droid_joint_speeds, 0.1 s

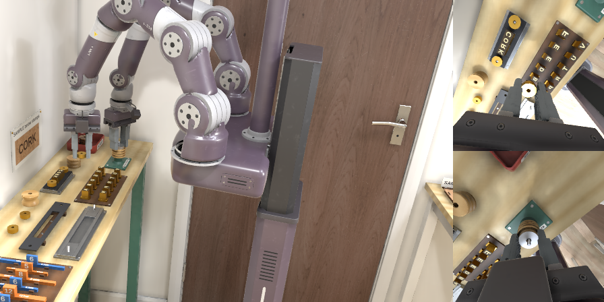R joints -4 23 38 100 -1 18 31, 399 -167 892, 0 0 -100, -44 -90 0, 33. L joints -20 23 30 95 0 31 137, 420 58 944, 0 0 -100, -89 -46 0, 25. Torso joints 747. Base. Camera -162 1267 1529, 13 -92 -38, -97 -19 12

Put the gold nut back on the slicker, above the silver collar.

[0.00, 0.00, 0.00, 0.00, 0.00, 0.00, 0.00, 0.75, 0.00, 0.00, 0.00, 0.00, 0.00, 0.00, 0.00, 1.00, 0.000, 0.000, 0.000, 0.00]
